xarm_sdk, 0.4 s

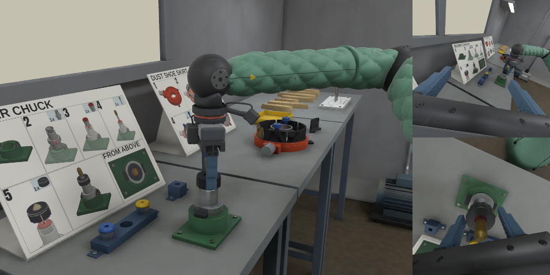R 545 -334 122, 1 0 -100, -61 79 0, 62. L 579 239 354, 42 -90 -14, -91 -42 3, 110. Base. Camera 169 312 429, 49 -82 -28, -86 -51 0
right.set_servo_cartesian([544.7, -333.6, 122.1, -180.0, 0.4, -142.3])
right.set_gripper_position(481)
left.set_servo_cartesian([578.7, 239.4, 353.7, 166.0, -81.8, -51.0])
left.set_gripper_position(850)
base.move(0.0, 0.0, 0.0)

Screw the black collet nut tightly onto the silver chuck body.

right.set_servo_cartesian([544.6, -333.6, 122.5, -180.0, 0.3, -139.8])
right.set_gripper_position(172)
left.set_servo_cartesian([578.6, 239.5, 353.8, 166.1, -81.8, -51.2])
base.move(0.1, 0.0, 0.0)
